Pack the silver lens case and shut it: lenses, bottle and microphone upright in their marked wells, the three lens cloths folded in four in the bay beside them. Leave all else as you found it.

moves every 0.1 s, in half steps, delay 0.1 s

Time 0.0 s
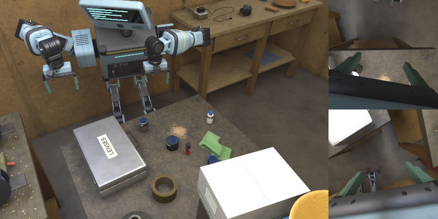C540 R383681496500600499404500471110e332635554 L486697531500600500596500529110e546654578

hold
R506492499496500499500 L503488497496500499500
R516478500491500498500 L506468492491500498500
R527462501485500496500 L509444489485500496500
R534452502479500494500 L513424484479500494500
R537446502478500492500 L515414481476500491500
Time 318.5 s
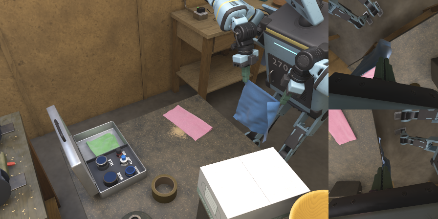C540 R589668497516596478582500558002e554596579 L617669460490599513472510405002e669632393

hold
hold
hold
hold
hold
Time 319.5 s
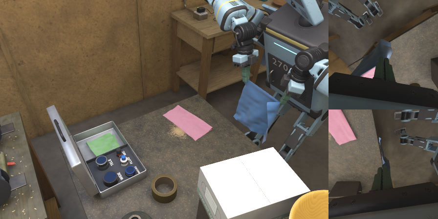C540 R589668497516596478582500558002e554596579 L617669460490599513472510405002e669632393

hold
hold
hold
hold
R496500505 L504502493
R499500502 L501502496
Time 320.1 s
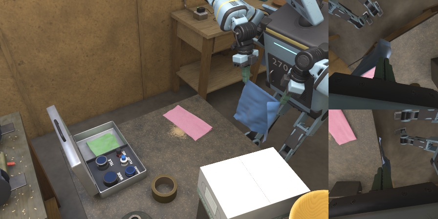C540 R589668497516596478582500558002e554596579 L617668460490599513472510405002e669632393

R500500500 L498502499
R501500498 L500502500
R501498498 L501502498
hold
R500500500500500500500 L500500497
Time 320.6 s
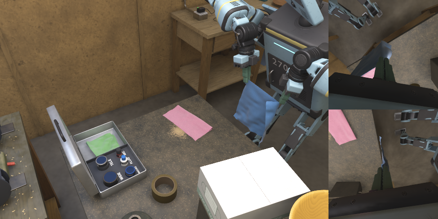C540 R589668496515597479582500558002e554596577 L616669460491599512472509404002e667632393

hold
hold
hold
hold
hold
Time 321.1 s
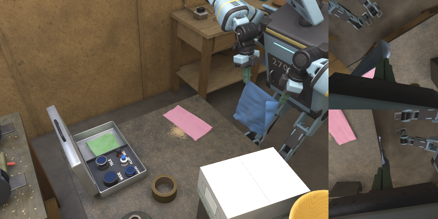C540 R589668496515597479582500558002e554596577 L616669460491599512472509404002e666632394

hold
hold
hold
hold
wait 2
R494500495 L497500495
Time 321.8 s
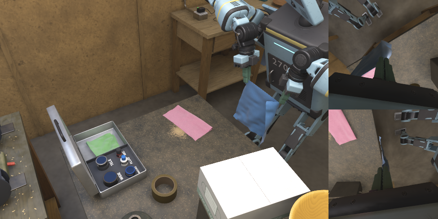C540 R589668496515597479582500558002e554596577 L616669460491599512472509404002e666632394

R487500487 L490500490
R482500480 L481500482
R479498472 L475500477
R474500469 L472500472
R472500467 L470500468498498499500
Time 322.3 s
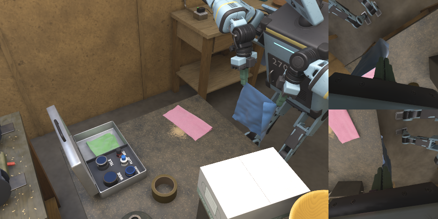C540 R585668491515597479582500558002e553597574 L612669457492599511472509404002e666633394

R471500466e501506477 L470500468
R469500465 L470500468
R471500466 L471500466500498500500
R471500466 L469500465e499496502
R470502468 L468502466500498500500
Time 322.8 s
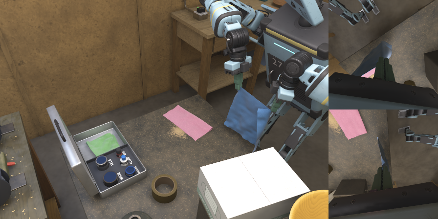C540 R577668482515597479582500558002e553600568 L603669448493599511474509404002e665634394

R470502468 L470502468
R470502468 L471502469498496499500
R468500469 L470500468
R467502471 L468502469499498502500
R467504471 L467504471499498502500
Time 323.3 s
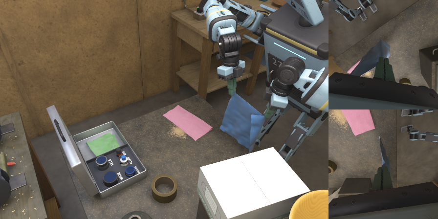C540 R568668473515597479582500558002e552604561 L595669439493599511476509403002e663634394

R466506472 L467504471500496500500
R464506471e505510475 L466504469500496500500
R464508471 L464508471500496500500
R467508473 L467510473
R471510479 L472512477
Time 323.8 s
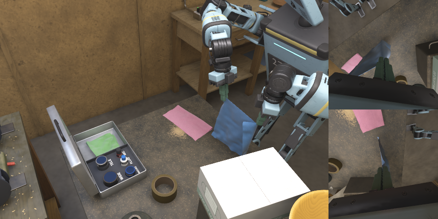C540 R559670465515597479582500558002e553608554 L585671431493599511479510403002e659635395

R475514483 L477514481
R482514488 L483514486
R486512491 L488512490
R493508496 L494508495
L498502499
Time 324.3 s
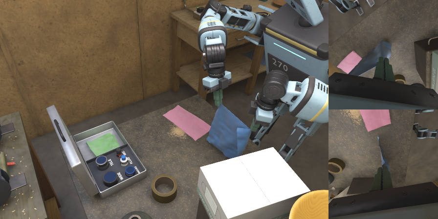C540 R553674462515597479582500558002e553613549 L580674427493599511479510403002e656637397

hold
hold
L500500500500498500500
Le503492500
hold
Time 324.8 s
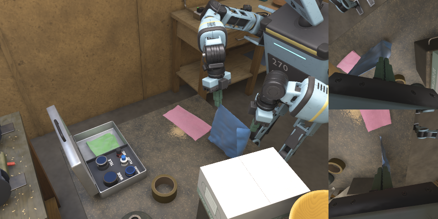C540 R553674462515597479582500558002e553613549 L580674427492599511480510403002e656637397

hold
L501502498498500499500
hold
hold
hold
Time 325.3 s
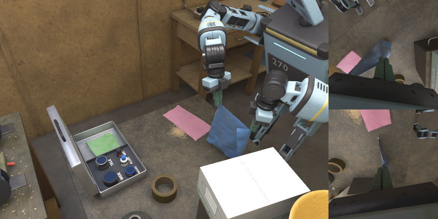C540 R553674462515597479582500558002e553613549 L580674427492599511480509403002e656636397

hold
hold
hold
hold
R502506501 L503508503
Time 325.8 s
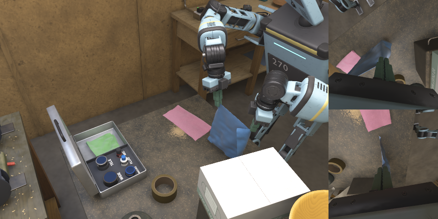C540 R553674462515597479582500558002e553613549 L580674427492599511480509403002e656636397

R505512504 L505514504
R509518508 L509520505499502502500
R514524509 L512524507
R518526512 L518526512500504500500
R522524518 L523526516500506500500
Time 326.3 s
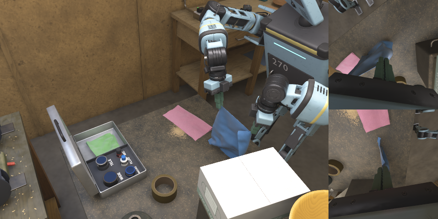C540 R556678463515597479582500558002e552614550 L582679429492599510478508403002e658638396

R525522520 L525522520500506500500
R528520520e497494513 L526520519500504500500
R528520520e498492512 L528520520500506500500
R528518520e498492512 L529520521500506500500
R528516520 L528516520500506500500
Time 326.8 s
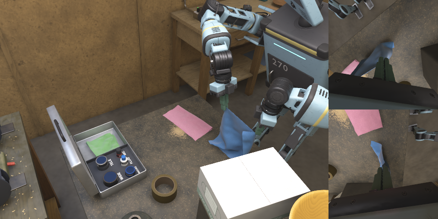C540 R563684468515597479582500558002e551613554 L589685434492599511473508404002e662642394

R529518521 L528518520500506500500
R529520521 L529520521500506500500
R526518519 L528518520499504502500
R526520519 L526520519500506500500
R526522519501500498500 L526522519500506500500
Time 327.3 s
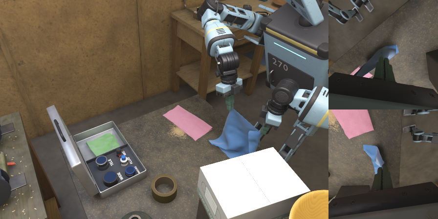C540 R571689474515597479582500558002e550612557 L597690439492599510468507405002e667644393

R526524519 L526524519500506500500
R526524519503498497500 L525524517500506500500
R526524519503496497500e500504497 L525526517501506498500
R525524517503496497500e501502496 L525526517500506500500
R525526517503498497500 L525526517500504500500e508504499
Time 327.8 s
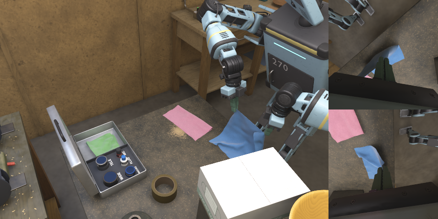C540 R578696479517597481581498559002e549613557 L604697444493599511463508408002e670647392

R523526516503498497500 L525526517501504498500
R523526516503496497500 L522526518501504498500
R522528518503496497500 L523528516500504500500
R521528515501498496500 L521528515500504500500
R521528515502498494500 L521528515
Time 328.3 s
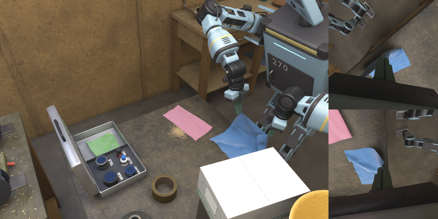C540 R584703483520596483579494561002e549615556 L610704449493599512459508409002e673650392

R520530516504496495500 L521530515501502498500
R521530515503496497500 L520530514501502498500
R520528514503498497500 L517528514
R516524513503498497500 L516524513500502500500
R511518509501498496500 L512520510
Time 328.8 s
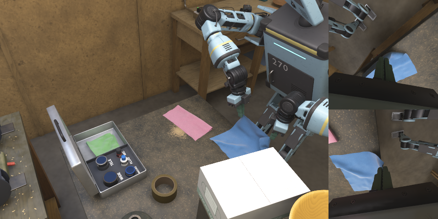C540 R590711487524596486577489563002e548620555 L616712453494599512458509410002e675654392

R509514505500498497500 L509514505
R505508504 L505506504
R502502501 L502502501
hold
hold
hold
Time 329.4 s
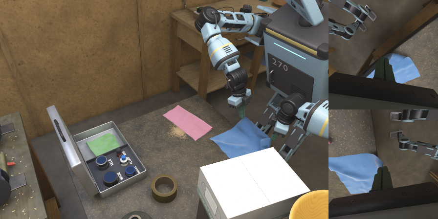C540 R591714488526596487576488564002e548622555 L617715454495599512457509410002e675656392

hold
hold
L498500499
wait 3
R497498497 L498496499501498498500
R494496495503500500500 L497490497501494498500
R492492494502500501500 L495488496501486498500
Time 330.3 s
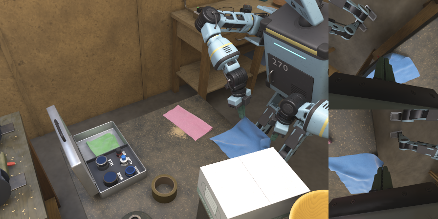C540 R591714488526596487576488564002e548622555 L617714454495599513458509410002e675655392

R492488494 L493488496501480498500
R491484492499502502500 L489486494501476498500
R488482493499504502500 L488484493501474498500
R486484491e503484503 L488482493501472498500
R488484490499502502500e505486497 L487482494500472497500
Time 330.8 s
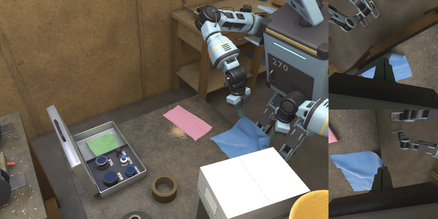C540 R588710486525596486577489563002e548621555 L615711452494599513476511404002e675654392

R489484488497502503500 L487484494500472497500
R488484490497502503500 L488484493501472498500e496488499
R486482491500504503500 L488482493501470498500
R488484490500504503500 L488484493501470498500
R488484490497502503500 L488486493503470497500
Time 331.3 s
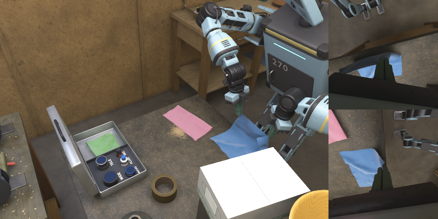C540 R585706483522596485579492561002e549617555 L611706450492599512503512401002e673652392

R488484490497502503500 L488484493503470497500
R488484490497502503500 L487484494503470497500
R488484490497502503500 L487484494503470497500
R486484489497502503500 L488484493501470496500
R486484489497502503500 L488484493501470496500
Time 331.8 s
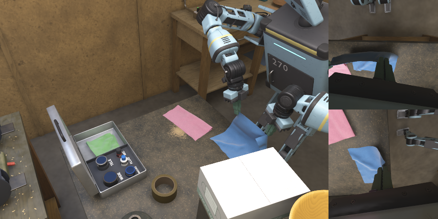C540 R581701481519597482580495559002e549615556 L608702449492599512532514406002e672651392

R486484489496502505500 L487484494503468497500
R488486490 L487484494503468497500
R488486490499502502500 L488484493503468497500
R488486490499502502500 L486486491503468497500
R486484489 L485486493503468497500e492488501
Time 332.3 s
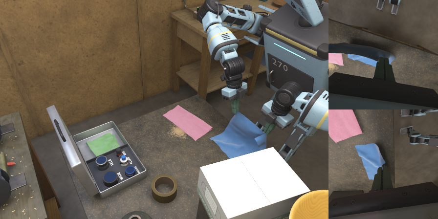C540 R578697478516597480581499558002e550613556 L604697447492599511559514420002e669649393

R486486489 L487486494504468495500
R486486489 L487486494504468495500
R487486487 L485486493503468497500
R489488488 L487486494503472497500
R489490491 L489488494503474497500
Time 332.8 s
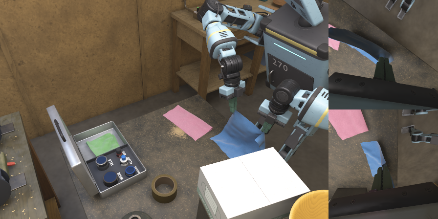C540 R574693474515597479582500558002e550613556 L600693445492599512581513442002e667647393

R491492492 L491492495501480498500
R494494495 L493494496501486498500
R497498497 L496498499500492500500
hold
hold
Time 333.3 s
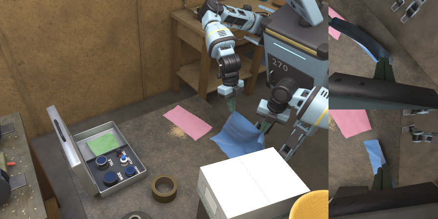C540 R572691473515597479582500558002e550613556 L598691444492599512589512457002e666646393

hold
hold
R505502504 L503504503501498498500
R509506508 L506508505504494498500
R514510511 L511512506504492498500
R517512514500498500500 L514514509501492498500
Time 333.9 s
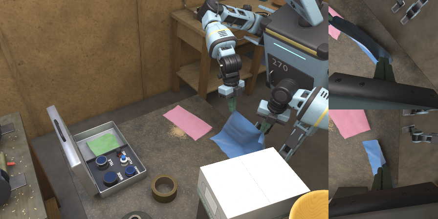C540 R573692474515597479582500558002e550613556 L599692445492599513591512459002e666647393

R519516515501496498500e500496503 L514518511501490498500
R520520516 L516520513501490498500
R523522516501496498500 L516520513501490498500
R522524518501496498500 L516522513501490498500
R520522516503496497500 L517524511501490498500
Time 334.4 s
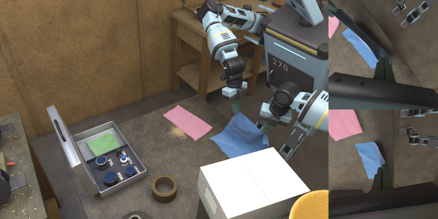C540 R579697478517597481580498561002e550613556 L603697448492599514594512468002e668649393

R519522515 L517524511501490498500
R518526512501496496500 L514526511501490498500
R518526512502496494500 L514526511501490498500
R514526511502498494500 L512526507500490497500
R511524509504500495500 L509522505501492496500
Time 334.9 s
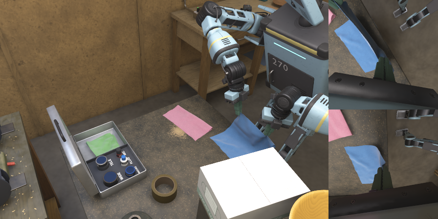C540 R584704482521596483578494563002e549617556 L607705451493599514597510477002e670653393

R508520506504500495500 L506520505504494495500
R506514502502500494500 L503516503504494495500
R497508497502500494500 L497508497502496494500
R489502494504502495500 L489502494504498493500
R483500489505504494500 L483500489505498491500
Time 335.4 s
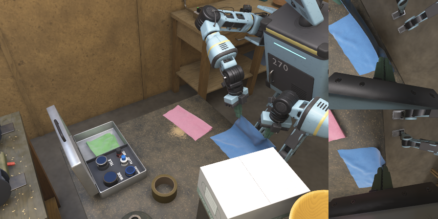C540 R585708483526596486577488563002e548621555 L608709451497599516598506482002e670655393

R480502486505506494500 L479502485506496489500
R477504484506506492500 L475504483507496488500e478496505
R474506481506506492500 L473504483509496486500
R473508483506506492500 L471504482509498486500
R473506483505506491500e502516488 L472506480506498487500
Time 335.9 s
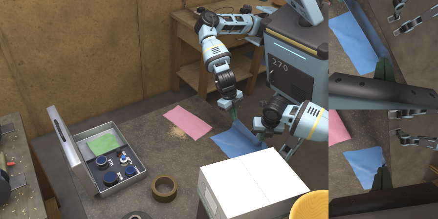C540 R578709478532594489579480557002e547626554 L601709447508597523599495485002e665655395

R474508481505506491500e503520484 L474510481506498487500
R475512483506504492500 L473512483509498486500
R475514483506504492500 L475514483509498486500
R475514483505504494500 L475514483506498487500
R476516485505504494500 L477516484506498487500
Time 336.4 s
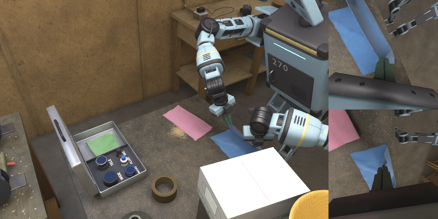C540 R571712474539592493580470552002e548633550 L594712442520593530598483486002e656657398

R476516485505504494500 L476516485507500488500
R477520487505504494500 L476520485507500488500
R477520487505504497500 L479522485506500489500
R479520488505504497500 L482520488506500489500
R483520489503502497500 L483518489505500491500
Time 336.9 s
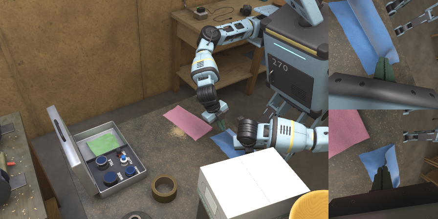C540 R565717470543590496580464548002e550641544 L588717438531588536595473485002e647660403

R488518493503502497500 L486518491504500493500
R493512496 L491512495502500494500
L496506499
R498500499
hold
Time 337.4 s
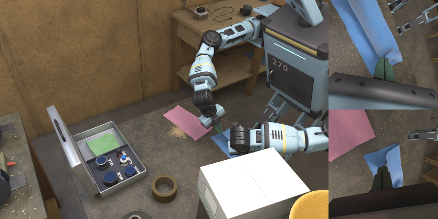C540 R562720468545589497580461546002e552645541 L585720437535585538594468484002e642662407

hold
hold
R498504499500500497500 L497502497
R496508499501500496500 L494504495500498497500
R494510498 L491508495
R493512496501500498500 L490510497501496496500
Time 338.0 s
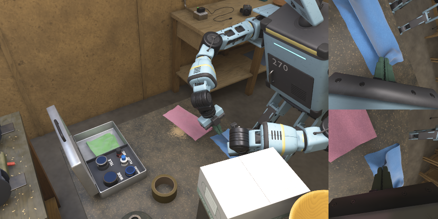C540 R562721468547588497579460546002e552646540 L584721436536585539593467485002e641662408

R491516498501500498500 L491514498499496494500
R492518501501500498500 L490516500499496494500
R492518504503500497500 L489518501499494494500
R491518505 L489518504499494494500
R492516506 L492514506
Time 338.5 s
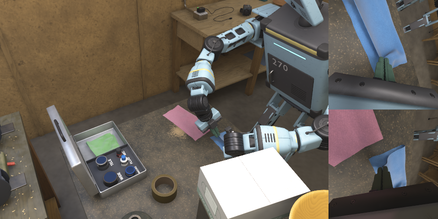C540 R559725468549587499578457546002e554651538 L581725436538583540592463489002e637664412

R492512506 L494512508
R494508508 L494508508
R495506506 L495506506
hold
hold
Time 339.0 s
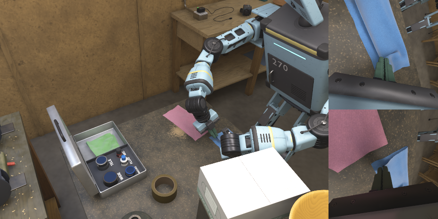C540 R557728470548587499578457546002e554653539 L579728438539583541592462490002e634665415

hold
hold
L497500497
R498500499 L492502494
L491502492
R498502499 L491502495
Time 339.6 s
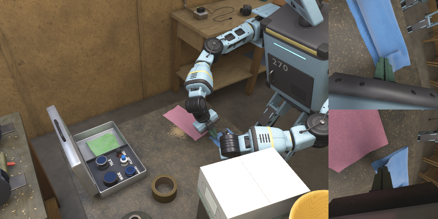C540 R557728470548588498578458546002e554653539 L578728437539583541592462490002e633665416

hold
hold
hold
R500500500498500499520 L501500498500500500521
R499498502
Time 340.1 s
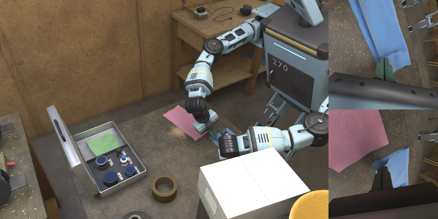C540 R557728470548587498578458546002e554653538 L578728437539583541592462490003e632665417

Re500492500
L500498500
R497496497500500503500 L497496497499500502500
R495490496499500504500 L495492493497500503500
R491482492496500505500 L493484489496500507500
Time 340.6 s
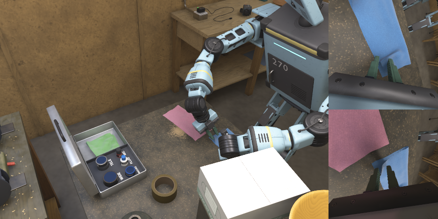C540 R557728470548588498579458546022e554652538 L577728436538583540592463490023e632665417

R487478494494500508500 L494478488494500511500
R487474494493500512500 L494472485490500515500
R487468494491502514500 L495466483489500520500
R487462497492500516500 L500460482489504522500
R488456498490500518500 L504456483489508527500
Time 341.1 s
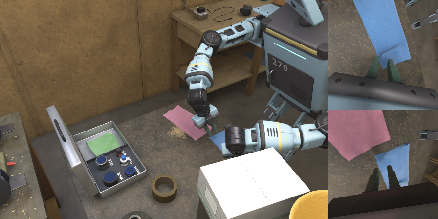C540 R553720468539592492582469548022e552646542 L576720432526591533597475492023e637660411

R493450502489500520500 L511452483487510528500
R499448507489500517500e488438531 L520450485489512527500
R504448508489500517500 L523448488489516527500
R508452509490500518500 L524450489488516524500e557468469
R509458508491500514500 L522458492489518522500
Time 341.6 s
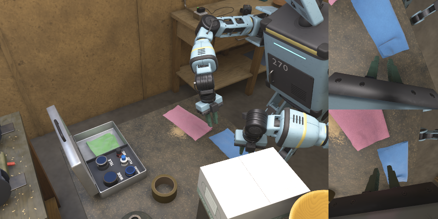C540 R553707469522596482586489550022e548630550 L580707428504598520598500482023e652653399

R511466506494500511500 L519466495490518518500
R505482504 L510482498495510509500
R502492501499500502500
L500502500500500500500
R498500499
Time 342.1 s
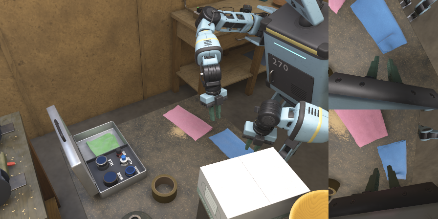C540 R555701470516596479586497550022e548622554 L583701427495599515596509472023e660649395

hold
R501500498500498500540 L501500498
R505500497500492503540 L503498500504496501500
R508500494500486503540 L507496498510490503500
R514500489500482503530 L511494499513486506500
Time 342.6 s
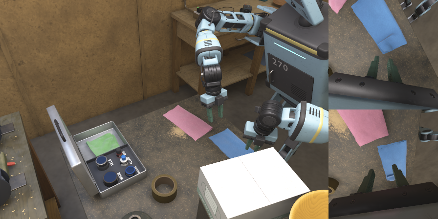C540 R555700470515597479584498554053e548622554 L584700427494598517596510474023e661649395

R519502487502478504500 L514494499515486504500
R521504484502474504500 L517492498515486504500
R522504482501474506500 L520492498516484505500
R522504482501472506500 L520490498518482507500
R522504482501470506500 L520490498519480508500
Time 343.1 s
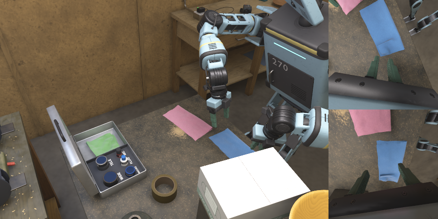C540 R560701466515597484570501571076e550624548 L588698426486595529598518491023e670650393

R521506484501468506500 L520492498519480508500
R521506484501466506500e514502473 L520492501521480506500
R520508485501466506500 L520492501522478508500
R520508485501466506500 L520492501522476508500
R521508486501464506500 L520494501522478508500
